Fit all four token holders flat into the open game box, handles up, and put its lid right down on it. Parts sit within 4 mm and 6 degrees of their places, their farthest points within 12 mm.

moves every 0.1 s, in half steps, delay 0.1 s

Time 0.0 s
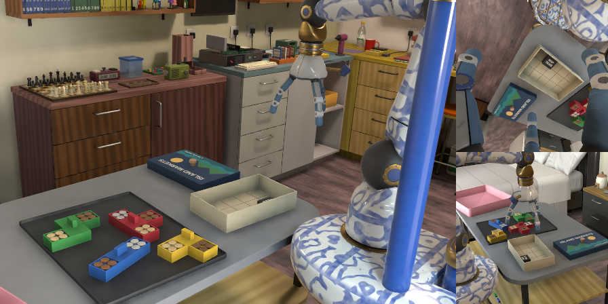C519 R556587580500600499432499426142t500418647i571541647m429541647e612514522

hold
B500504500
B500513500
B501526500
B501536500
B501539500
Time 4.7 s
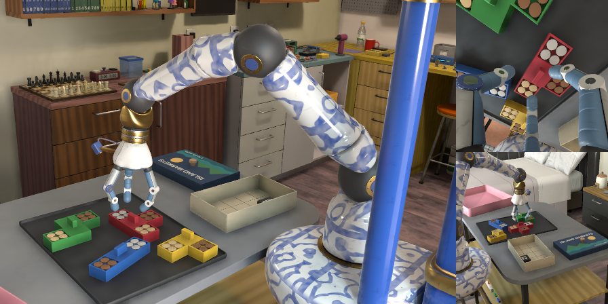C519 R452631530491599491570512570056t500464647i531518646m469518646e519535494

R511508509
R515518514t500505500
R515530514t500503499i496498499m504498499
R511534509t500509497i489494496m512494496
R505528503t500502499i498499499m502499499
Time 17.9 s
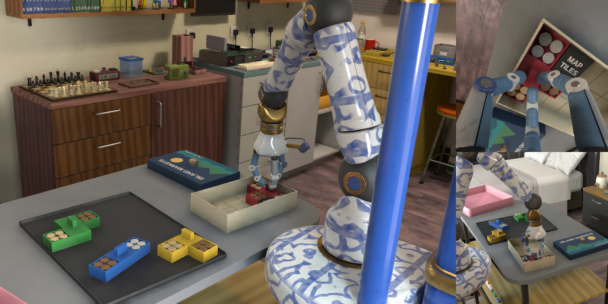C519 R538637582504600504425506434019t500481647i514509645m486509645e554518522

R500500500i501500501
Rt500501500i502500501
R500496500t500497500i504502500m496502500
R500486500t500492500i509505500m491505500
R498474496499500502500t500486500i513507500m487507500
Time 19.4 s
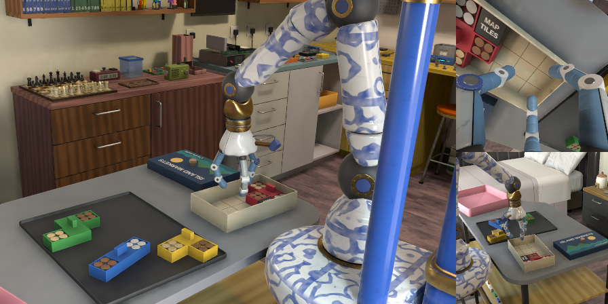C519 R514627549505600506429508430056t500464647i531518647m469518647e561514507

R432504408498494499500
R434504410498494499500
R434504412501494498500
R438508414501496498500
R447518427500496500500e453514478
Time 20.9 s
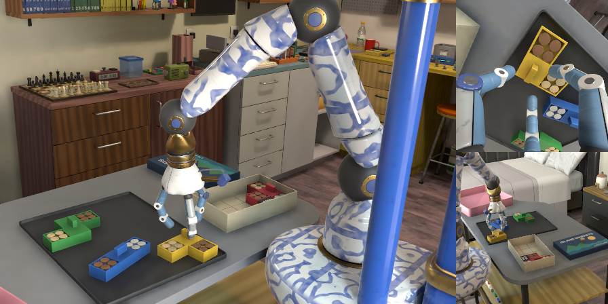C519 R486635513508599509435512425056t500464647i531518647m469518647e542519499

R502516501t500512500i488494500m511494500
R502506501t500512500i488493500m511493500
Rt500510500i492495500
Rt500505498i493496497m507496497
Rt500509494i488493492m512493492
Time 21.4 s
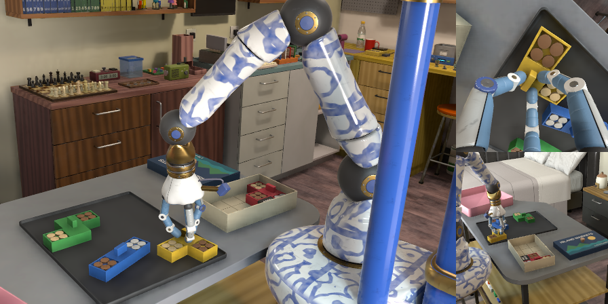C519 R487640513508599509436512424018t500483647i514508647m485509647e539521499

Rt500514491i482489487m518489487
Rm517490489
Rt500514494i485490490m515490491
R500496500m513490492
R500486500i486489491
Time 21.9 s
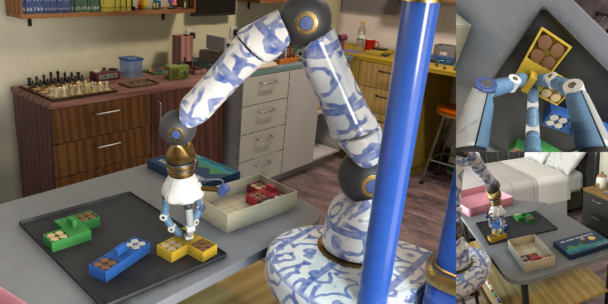C519 R487640513508599509436512424011t500485645i510507644m490507644e539521499

R502470501500498500500i485489490m514490490
R501444506500496500500
R503424514500490500500
R509426539498468499500
R516442566496444500500
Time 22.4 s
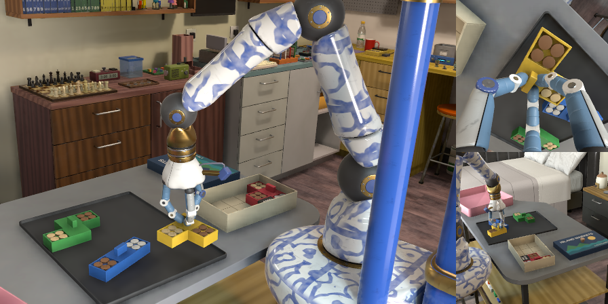C519 R487629514507599509439512422010t500485645i510508645m490508644e546518500

R520468585496430500500
R522488594497422501500
R521500595500420500500
R521504595502418501500
R522506594503420502500
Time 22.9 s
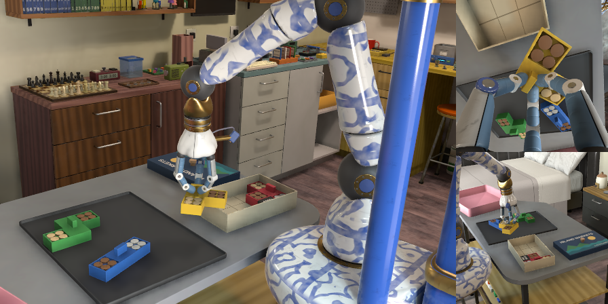C519 R491622535501600509496509400010t500485645i510508645m490508644e555515506

R521506591503422502500
R518508582504430500500
R513512567504442500500
R510514541504462500500
R506514520504480500500
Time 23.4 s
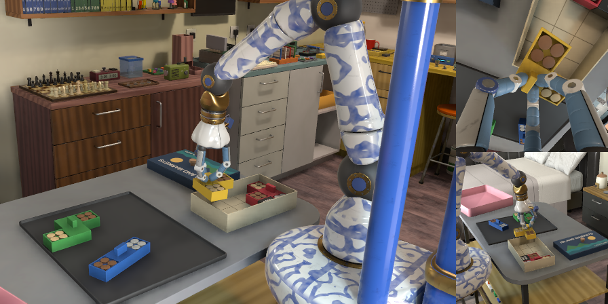C519 R496624556494599509553510416010t500485645i510508645m490508644e555516513

R503510507
hold
hold
hold
R502506501497500501500
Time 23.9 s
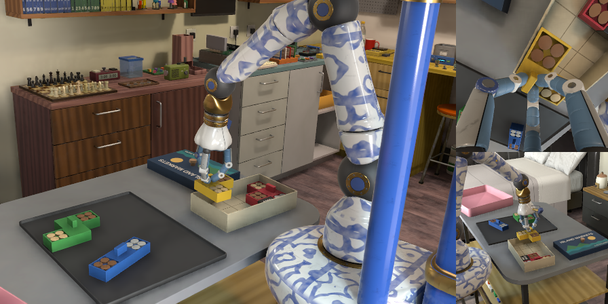C519 R497626560493599510564512424010t500485645i510508645m490508644e554516514

R501512503
R501518503498500499500
R500520500
R497522501
R494522501
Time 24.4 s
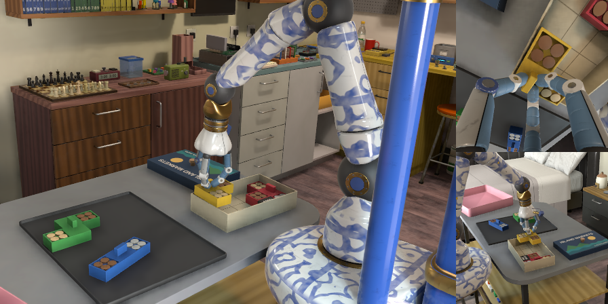C519 R497631560493599508564511424010t500485645i510508645m490508644e552517516

R496524500
R498526499
R500526500
R497524501
R497514501
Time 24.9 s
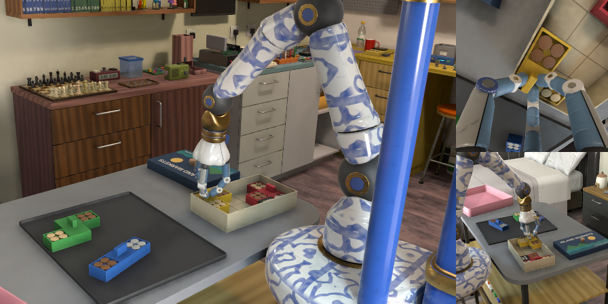C519 R496637560493599508564511424010t500485645i510508645m490508644e548519518

hold
hold
R500506500498500499500m514490491
R500510500t500509495i490492493m509493494
R500510500t500501499i500498499m500498500
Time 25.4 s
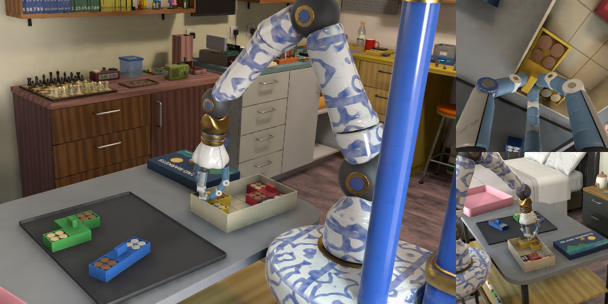C519 R496639561493599508564510424010t500485645i510507645m491507644e546520519

Rt500496501i506502502m492502503
Rt500496501i507503502m491503503e499504509
R497506501501500498500t500497501i507503501m490503503
R497492498i504501501m488504504
R494478494t500497501i501500500m487504504
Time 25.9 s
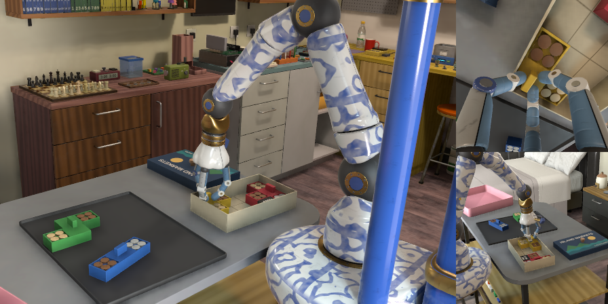C519 R496639561493600507564509424018t500482646i517510646m490507644e547520521

R496478495m488504504
R498490499t500500501m491503502
Rt500501500m494502502
Rm496501501
Rm497500501
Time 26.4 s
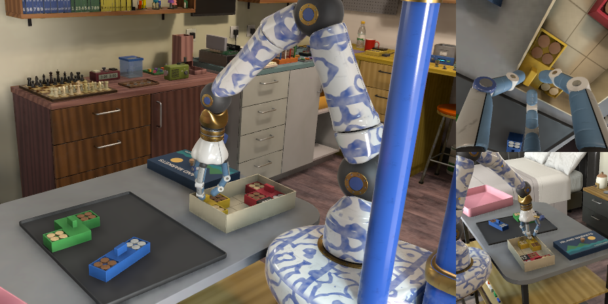C519 R496636560494600508564510424026t500480647i517510647m480511647e548519519

R498498499t500497500i502501500m495501501
R500488500498500499500t500491500i507504500m490504500
R497474498497502498500t500486500i512507500m485508499
R477460488495514497500t500487500i512507500m489507499
R450456474493530496500m496504499
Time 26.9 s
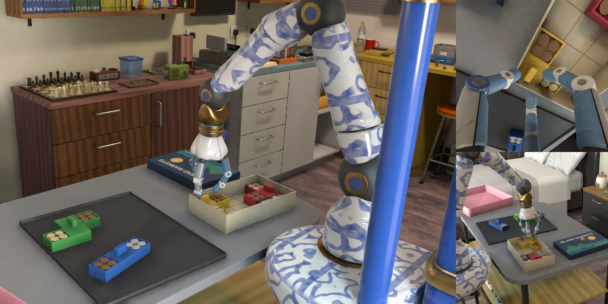C519 R495632560495600506563508423046t500470647i525514647m469516647e549519519

R425472461493544496500m501501500
R409490453497552498500
R401500448498556499500
R399502447498560499500
R401502448499560502500
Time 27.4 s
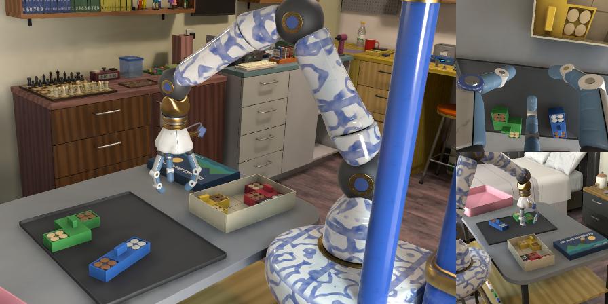C519 R473627548500600504524504403056t500465647i531518647m468518647e539523516

R401502448499558502500e431542474
R402502446500558500500
R401502448500560500500
R401502448501560503500
R402502449501558503500
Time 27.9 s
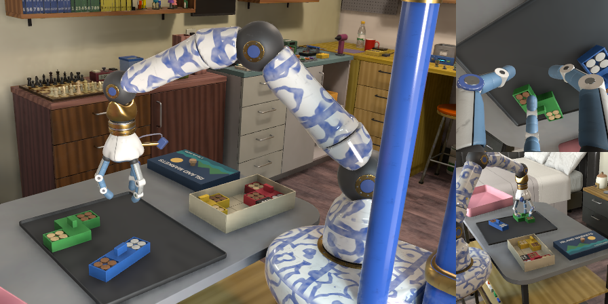C519 R446628535503600503470504405056t500465647i531518647m468518647e519535510

R402504449502558501500
R408508455502556501500
R421516460501546503500
R439524469501536503500
R462528481499522502500
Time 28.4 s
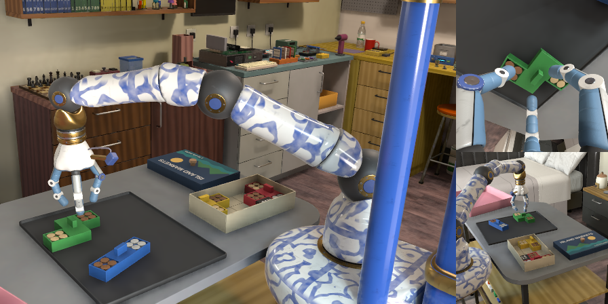C519 R423630523504600504430506429056t500465647i531518647m468518647e501559505

R484524492
R496512500
hold
hold
hold
hold
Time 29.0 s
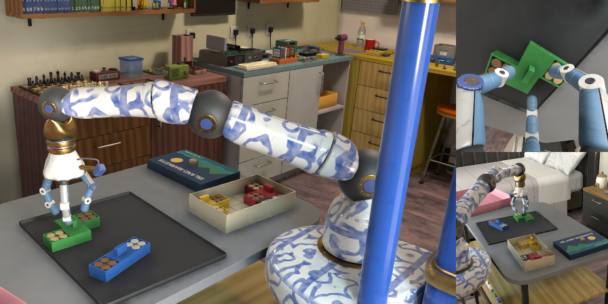C519 R419635521504600503425505434056t500465647i531518647m468518647e497569506

hold
R498516503t500506500i495497500m506497500
R494532506502500501500t500512500i490495500m511494500
R496532507t500513500i490494500m511494500
R500520504t500513500i489494500m511493500
Rt500513500i489494500m512493500
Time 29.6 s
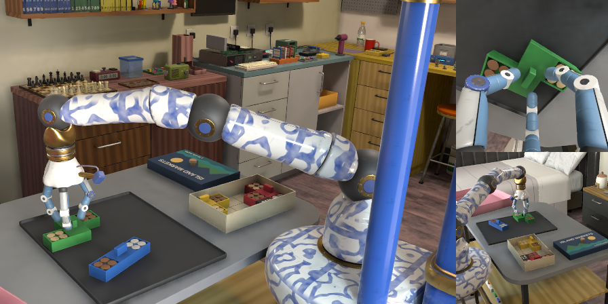C519 R419640522504600504425505434038t500474647i524514647m476514647e496571506

R500502500t500506500i489494500m511494500
Rt500504499i495497499m506497499
Ri497498500
Rt500510496i493496496m509495495
Rt500515493i486492491m516490490
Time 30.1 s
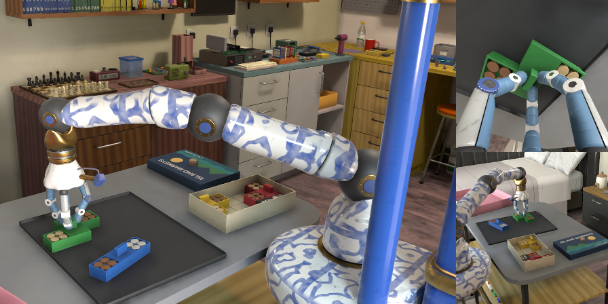C519 R419641522503600504425505434017t500483647i514508647m486508647e496571506

Rt500519490i481488487m521487486
R502496501m519486487
R502486501t500517491i484488489m517486488
R502472501t500516492
R503448502i485488490
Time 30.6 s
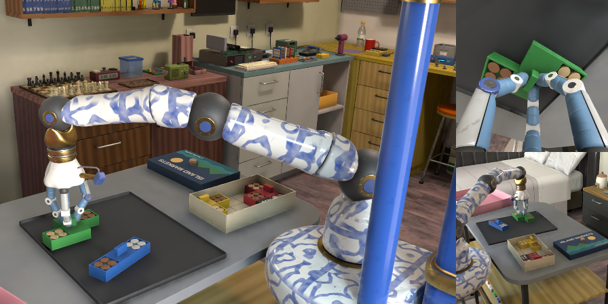C519 R419639522504600504425505434011t500486646i511508645m490508646e497571506

R511428505
R533428516
R555440529
R576458540m515485488e558392494
R588478545
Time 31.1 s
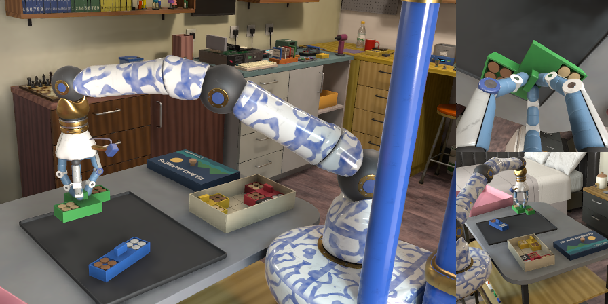C519 R427623527503600504425505434011t500486646i510508645m490508646e503557506

R594492546
R595498547t500517491i484489489m518488488
R597502548
R597502548
R597502548
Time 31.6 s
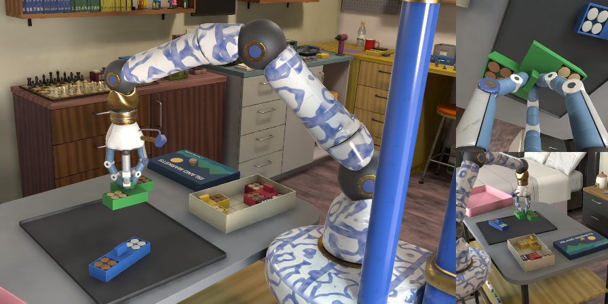C519 R452622539503600504425504434011t500486646i510508645m490508646e520534507

R596500550
R594500549
R595500547499502497500
R595502547
R594502549
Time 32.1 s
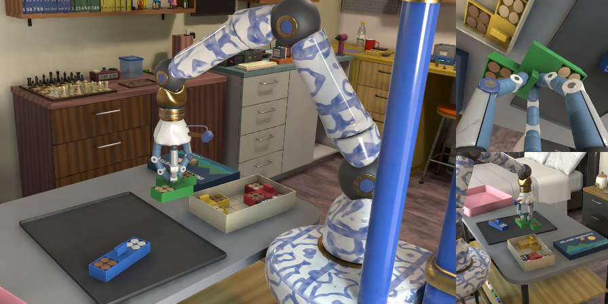C519 R478623551503600503424504435011t500486646i510508645m490508646e536523511

R596500550e545480504
R596500550
R593502548
R589504546
R581504541
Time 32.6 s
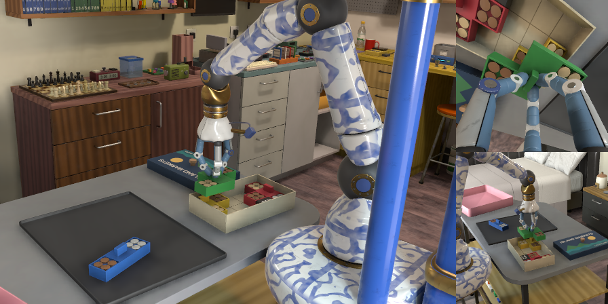C519 R503623564503600503424504435011t500486646i510508645m490508646e549518513

R566508534
R543512522501502498500
R521514511
R507510504
hold
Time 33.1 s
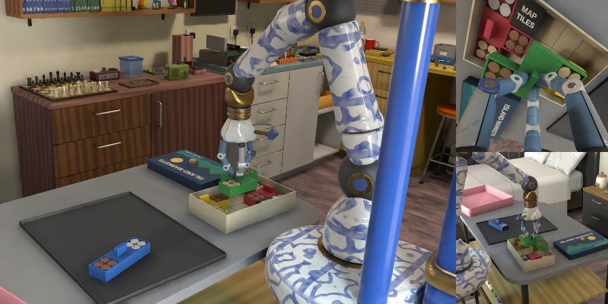C519 R516626570504600503424505435011t500486646i510508645m490508646e553517515

hold
hold
R498504499503500499500
R497512501
R497518501503500499500
R499520502
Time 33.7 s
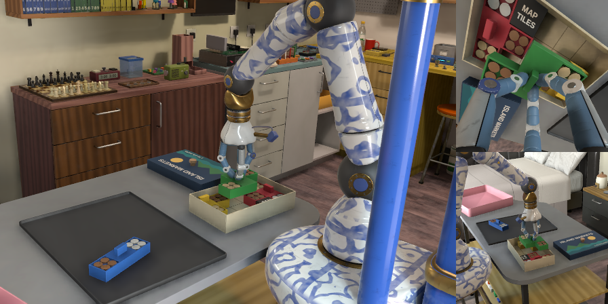C519 R516628570504600504424506435011t500486646i510508645m490508646e552517515

R499520502
R498522503
R499524502
R499526502
R500528500
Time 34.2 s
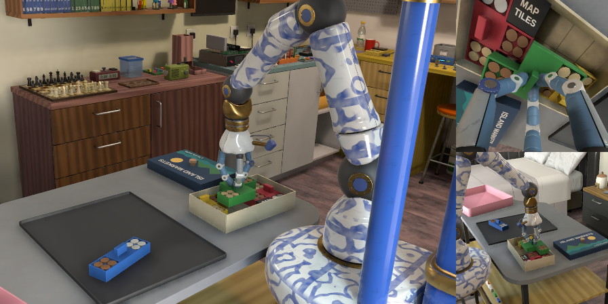C519 R515634571504600505424507436011t500486646i510508645m490508646e549519517

R498530499
R500520500
hold
R500498500
hold
